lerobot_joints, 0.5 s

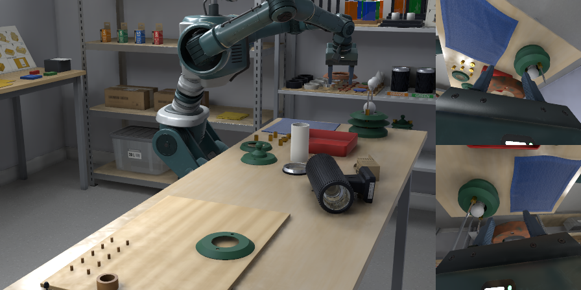R joints 120 11 -124 79 -39 58 134, 500 23 959, -2 33 -94, -100 -6 0, 61. L joints 101 45 -94 95 110 -78 -38, 493 152 960, 2 -33 -94, 100 6 1, 60. Torso joints 315. Base. Camera 603 -2175 1311, -24 93 -27, 97 25 -1
{"right_j1.pos": 120.3, "right_j2.pos": 10.6, "right_j3.pos": -123.9, "right_j4.pos": 79.5, "right_j5.pos": -39.3, "right_j6.pos": 57.8, "right_j7.pos": 134.0, "right_grip.pos": 55, "left_j1.pos": 101.4, "left_j2.pos": 45.2, "left_j3.pos": -94.0, "left_j4.pos": 94.6, "left_j5.pos": 110.0, "left_j6.pos": -77.9, "left_j7.pos": -38.3, "left_grip.pos": 55, "t1.pos": 315.3, "forward.pos": 0.0, "left.pos": 0.0, "turn_left.pos": 0.0}

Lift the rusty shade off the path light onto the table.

{"right_j1.pos": 121.5, "right_j2.pos": 11.0, "right_j3.pos": -125.7, "right_j4.pos": 95.8, "right_j5.pos": -43.2, "right_j6.pos": 46.6, "right_j7.pos": 138.3, "right_grip.pos": 55, "left_j1.pos": 98.4, "left_j2.pos": 57.2, "left_j3.pos": -96.3, "left_j4.pos": 118.0, "left_j5.pos": 102.0, "left_j6.pos": -70.2, "left_j7.pos": -22.4, "left_grip.pos": 54, "t1.pos": 315.4, "forward.pos": -0.1, "left.pos": -0.1, "turn_left.pos": 0.0}
